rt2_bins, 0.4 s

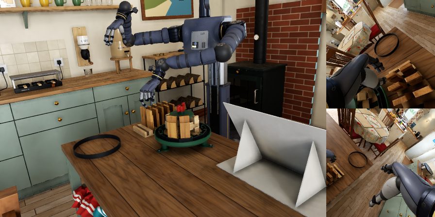R 531 -304 495, 0 0 -100, 100 0 0, 96, tips 15 -12 123, 21 106 124, 4 106 125, -13 107 122, -28 104 102. L 607 -26 175, 0 0 -100, -96 27 0, 21, tips 15 -29 124, 24 -65 125, 6 -65 126, -10 -40 66, -21 -39 59. Base. Camera 1549 895 560, -72 -63 -30, -64 77 -7

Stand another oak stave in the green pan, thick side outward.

0 128 128 128 128 128 128 0 128 128 128 128 128 128 128 128 128 128 128 128 128 128 128 126 123 120 128 129 126 199 128 128 128 128 128 128 128 128 128 128 128 128 128 128 128 128 128 128
